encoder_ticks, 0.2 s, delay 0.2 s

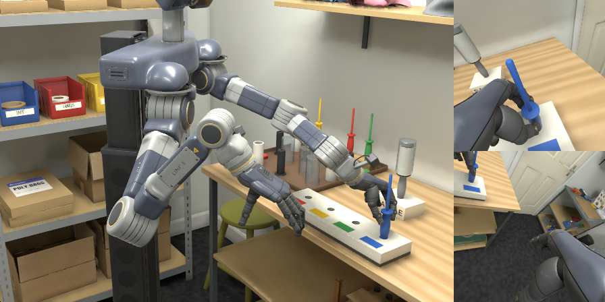R joints 92 53 -46 114 65 -102 -5, 363 -436 216, 0 0 -100, 100 0 0, 96, tips 15 -12 123, 21 106 124, 4 106 125, -13 107 122, -28 104 102. L joints -20 72 -75 43 22 -82 122, 636 -123 100, 32 -25 -91, -67 -74 -3, 20, tips 16 -28 125, 24 -64 125, 5 -64 125, -10 -43 56, -22 -42 51. Torso joints 585. Base. Camera 454 -1413 731, -18 92 -34, 98 19 1
3097,2647,1529,3342,2785,886,1986,96,15,-12,123,21,106,124,4,106,125,-13,107,122,-28,104,102,1816,2872,1195,2532,2304,1119,3433,20,16,-28,125,24,-64,125,5,-64,125,-10,-43,56,-22,-42,51,585,0,0,2048

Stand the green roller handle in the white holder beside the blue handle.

3098,2645,1528,3342,2784,887,1984,96,15,-12,123,21,106,124,4,106,125,-13,107,122,-28,104,102,1818,2882,1194,2539,2312,1110,3429,44,15,-17,124,24,-76,125,5,-76,125,-10,-41,61,-21,-40,55,586,0,0,2048
